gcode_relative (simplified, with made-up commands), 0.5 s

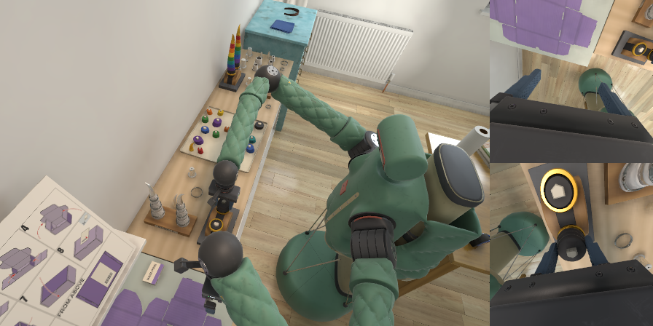R 625 160 122, -1 0 -100, 100 -5 -1, 51. L 544 524 349, 0 0 -100, 0 -100 0, 110. Base. Camera 502 732 1102, 7 -63 -77, -97 -23 10

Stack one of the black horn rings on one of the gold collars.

T1 G91 G1 X0.3 Y0.6 Z-1.5 A0.0 B0.0 C0.0 S41.1
T2 G91 G1 X0.3 Y0.0 Z-0.1
